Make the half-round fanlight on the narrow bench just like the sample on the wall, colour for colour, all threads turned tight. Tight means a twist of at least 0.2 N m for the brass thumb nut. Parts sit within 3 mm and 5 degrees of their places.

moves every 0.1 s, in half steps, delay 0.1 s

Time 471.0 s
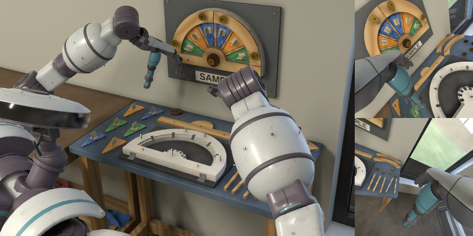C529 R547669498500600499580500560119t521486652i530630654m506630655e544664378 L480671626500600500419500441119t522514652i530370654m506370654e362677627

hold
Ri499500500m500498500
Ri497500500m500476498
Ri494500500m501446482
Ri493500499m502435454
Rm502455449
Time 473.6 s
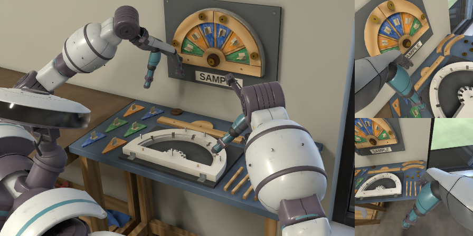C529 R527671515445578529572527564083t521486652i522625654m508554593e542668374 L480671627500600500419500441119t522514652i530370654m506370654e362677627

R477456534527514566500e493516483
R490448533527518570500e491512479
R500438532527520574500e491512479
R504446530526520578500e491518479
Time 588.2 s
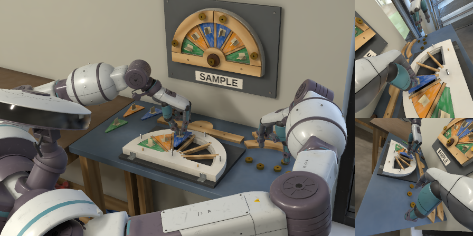C529 R564707557500600500445501583060t521503654i521613655m509554593e551658430 L492715610509600499401509508000t521451653i525434655m509445579e351688625

hold
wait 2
L500502502500498500500
L498502502500496498500
L498504500
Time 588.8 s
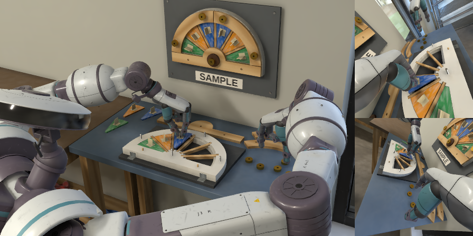C529 R564707557500600500445500583060t521503654i521613655m509554593e551658430 L492716610510600499401510508000t521451653i525434655m509445579e350689625

L498504500502498498500
L500504500
L500506500
L500508500
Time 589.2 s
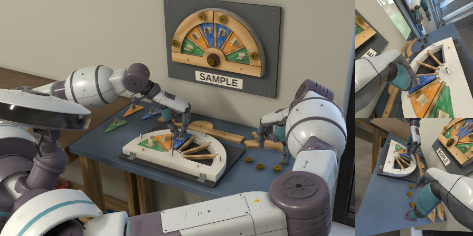C529 R564707557500600500445500583060t521503654i521613655m509554593e551658430 L491717610511599500401511506000t521451653i525434655m509445579e349689625

L500508500
L500506500
L500504500
L500504500
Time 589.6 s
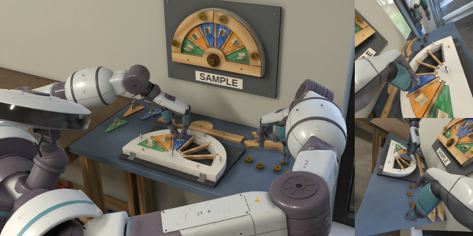C529 R564707557500600500445500583060t521503654i521613655m509554593e551658430 L491719610511599500401511506000t521451653i525434655m509445579e349689625

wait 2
Lt501493498i501507498
Lt500501500i500501500
Li500499500
Lt500501500
hold
Lt500501500i500499500
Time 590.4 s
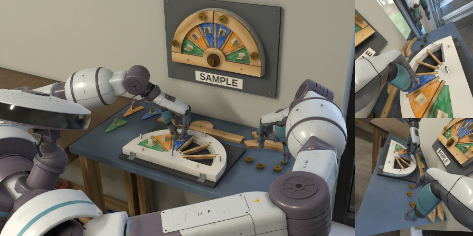C529 R564707557500600500445500583060t521503654i521613655m509554593e551658430 L491719610511599500401511506000t521453653i525432655m509445579e349690625

Lt500505500i499495500m500500501
Lt501508500i499491499m500502504
Lt501509500i499493500m500501508
Lt501508501m500500506
L500490500t500507501m500500503
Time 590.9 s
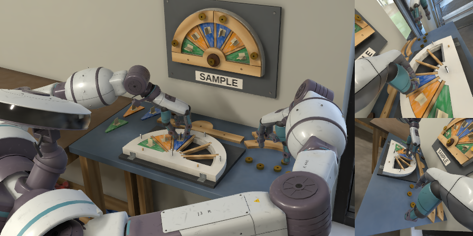C529 R564707557500600500445500583060t521503654i521613655m509554593e551658430 L491719610511599500401511506003t522459652i524424655m509446585e349690625

L500468500t500506501m500500503
L489460519500502500500t500501500e494480500
L466468554500506500500t500497500m500500503
L446486586500508500500t500496500m500500503
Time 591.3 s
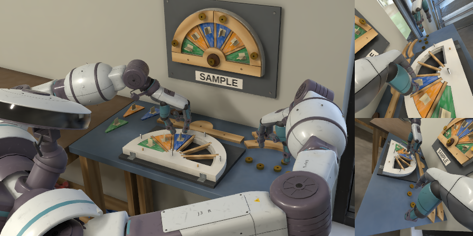C529 R564707557500600500445500583060t521503654i521613655m509554593e551658430 L491714611511599501401511507009t522464653i524424655m509446588e349688625

L434500603498510502500m500500503
L432504609498512502500m500499503
L434504609500512500500e457488489
L434506607500510500500e467486492
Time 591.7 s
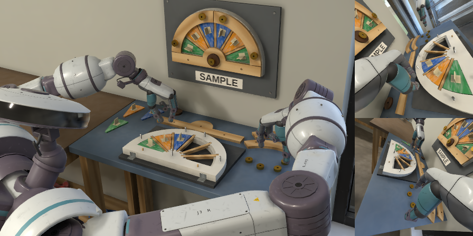C529 R564707558500600500445500583060t521503654i521613655m509554593e551658430 L477713634510599499402511515005t522460653i524424655m509446593e339686623

L432504607500510500500
L432506607500510502500
L434506609500510502500
L434506609500510502500
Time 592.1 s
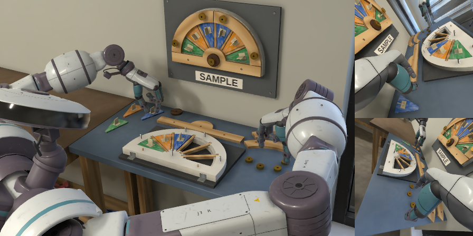C529 R564706557500600500445500583060t521503654i521613655m509554593e551658430 L465714653511599498403511521005t522460653i524424655m509445593e333684621

L434506607500510502500
L437506600500510502500e518496505
L443508590502510502500
L454508577502508502500
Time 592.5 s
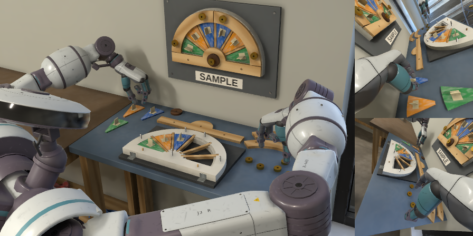C529 R564706557500600500445500583060t521503654i521613655m509554593e551658430 L450715677511599497405511529005t522460653i524424655m509445593e335685622

L464512560502506502500
L477514540
L489518519
L498516506
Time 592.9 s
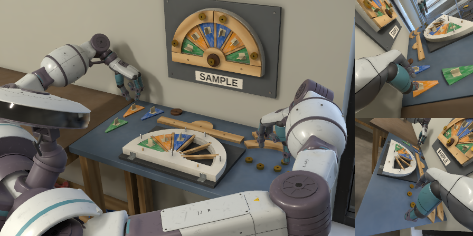C529 R564707557500600500445501583060t521503654i521613655m509554593e551658430 L443718688511599497406511533005t522460653i524424655m509445593e339686623

hold
L502502500
hold
hold
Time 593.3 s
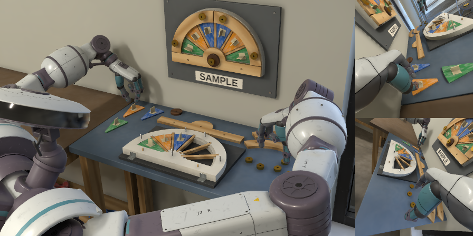C529 R564707557500600500445500583060t521503654i521613655m509554593e551658430 L443719689510599497406510533005t522460653i524424655m509445593e340686623

hold
L500514500
L500526500
L500530500
L500524500
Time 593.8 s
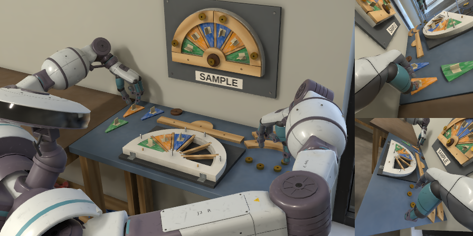C529 R564707557500600500445500583060t521503654i521613655m509554593e551658430 L443723689510599497406510533005t522460653i524424655m509445593e339687623

L500516500
L500512500
hold
hold
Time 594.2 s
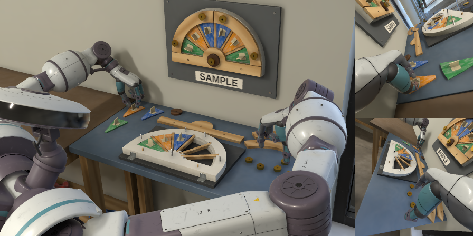C529 R564707557500600500445500583060t521503654i521613655m509554593e551658430 L443726689510599497406510533005t522460653i524424655m509445593e339688623

hold
Lt499497500i500503500
Lt500495500i501505500
hold
Lt500495500i501505500
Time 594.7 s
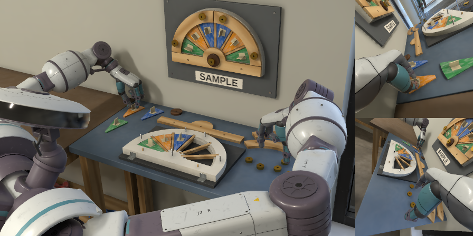C529 R564707557500600500445500583060t521503654i521613655m509554593e551658430 L443726689510599497406510533000t522457653i524428655m509445593e339688623

Lt499496500i500504500
Lt499496500i500505500
Lt500495500i500505500
Lt500499500i500502500
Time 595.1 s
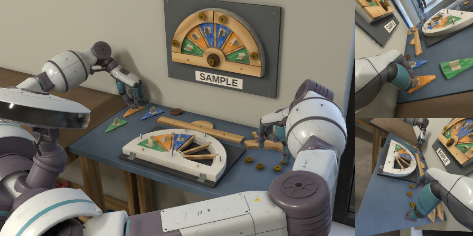C529 R564707557500600500445500583060t521503654i521613655m509554593e551658430 L443726689510599497406510533000t521453653i525432655m509445593e339688623

Lt501495498i501506498m500500498
Lt501490496i502511495m500501496
Lt502484494i502510495
Lm500500496
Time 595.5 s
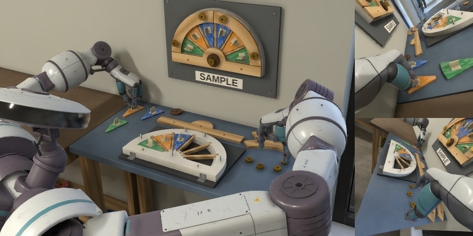C529 R564707557500600500445500583060t521503654i521613655m509554593e551658430 L443726689510599497406510533000t521452653i525435655m509446590e339688623

Lt502485495i502513495m500500496
Lt502487496i502515495m500500496
Lm500500496
hold
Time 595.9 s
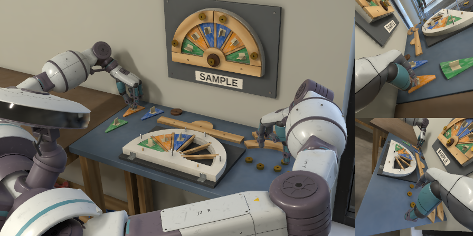C529 R564707557500600500445500583060t521503654i521613655m509554593e551658430 L443726689510599497406510533000t521450653i525434655m509446585e339688623

Lm500500496
L500486498
L500464498m500499497
L507438488500502500500
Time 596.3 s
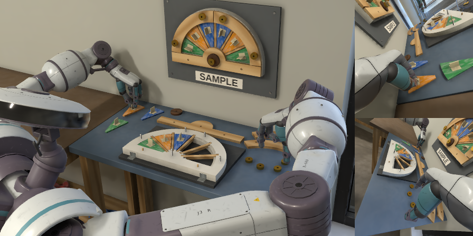C529 R564707557500600500445500583060t521503654i521613655m509554593e551658430 L443726689510599497406510533000t521451653i525434655m509446581e339688623

L518420473500506500500e510476505
L534422450500512500500e514480505
L549442427500516500500e516488505
L563470410500520500500e518498505
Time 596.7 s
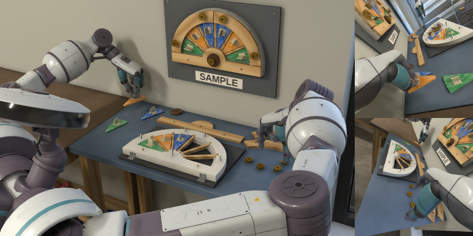C529 R564706557500600500445500583060t521503654i521613655m509554593e551658430 L448710681510599497408510538000t521451653i525434655m509445580e341684623

L569490403500522500500e522504506
L569500401498524500500e526512504
L570500399498524498500e532510506
L567498401498522498500e536510507
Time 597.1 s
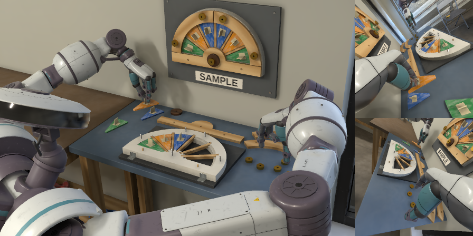C529 R564706557500600500445500583060t521503654i521613655m509554593e551658430 L461707661509600496415510552000t521451653i525434655m509445580e345685624

L570500399498522500500e544510507
L569500401498522500500e546512505
L570500399500522498500e552514506
L567500401500522498500e556512506
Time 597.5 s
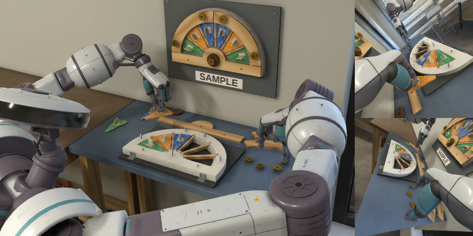C529 R564707557500600500445501583060t521503654i521613655m509554593e551657430 L475707641508599494424510564000t521451653i525434655m509445580e353687626

L567500403498522498500e562512505
L567498405498522500500e566510503
L565498406498522500500e570510501
L565500404500522500500e572510499
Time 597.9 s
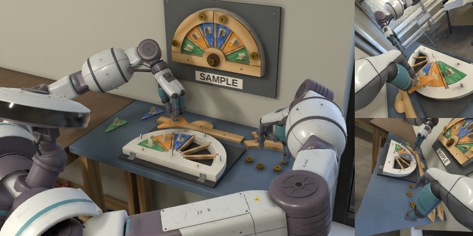C529 R564706557500600500445501583060t521503654i521613655m509554593e551657430 L489707620508599493435510576000t521451653i525434655m509445580e365689626

L567500403500522498500e579512496
L567502403498522498500e581510494
L565506406498520498500e579510492
L554518422500518500500
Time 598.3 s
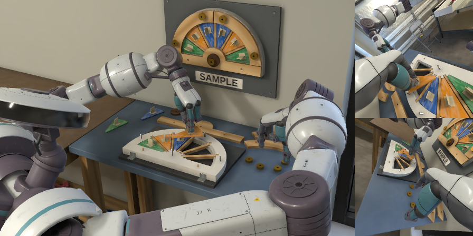C529 R564707557500600500445501583060t521503654i521613655m509554593e551657430 L503708600507599492448511585000t521451653i525434655m509445580e381691626

L540532443500514500500
L523540466
L509536485
L502522496
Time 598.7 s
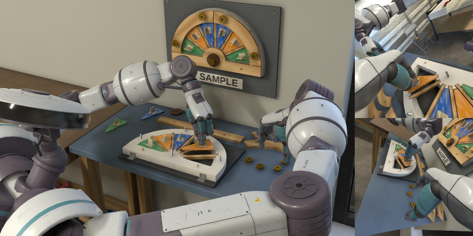C529 R564707557500600500445500583060t521503654i521613655m509554593e551658430 L510714590506599491455511589000t521451653i525434655m509445580e392695624

hold
L500502500500502498500
hold
hold
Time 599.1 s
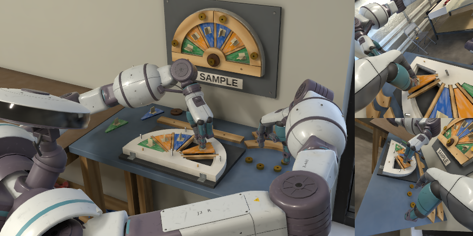C529 R564707557500600500445500583060t521503654i521613655m509554593e551658430 L510716589507599491456511589000t521451653i525434655m509445580e392696623

hold
L500500502498498500500
L502500502
L502502504498498498500
L502502502t503486496m500499499
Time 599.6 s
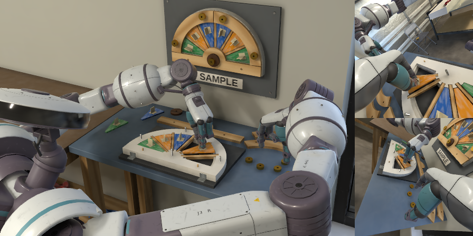C529 R564707557500600500445500583060t521503654i521613655m509554593e551658430 L510716590507599490455512588000t521451653i525434655m509445580e392697623

L500504502
L500504500
L500508500
L500508500
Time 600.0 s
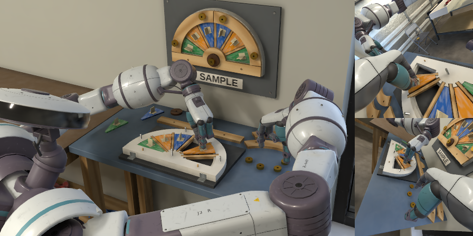C529 R564707557500600500445500583060t521503654i521613655m509554593e551658430 L510717590508599490455513588000t521450653i525434655m509444579e391697623

L500508500
L500506500
hold
hold
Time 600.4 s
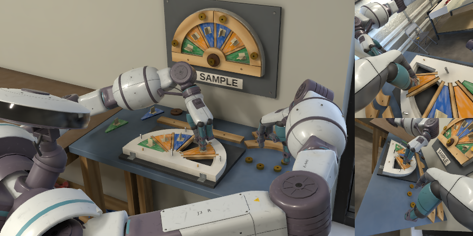C529 R564707557500600500445500583060t521503654i521613655m509554593e551658430 L510719590508599490455513588000t521450653i525434655m509444579e391698623

hold
Lt502493498i501507498
Lt500499500i500501500
Lt500501500i500499500
hold
Lt500501499i500500499
Lt500501500i500499500
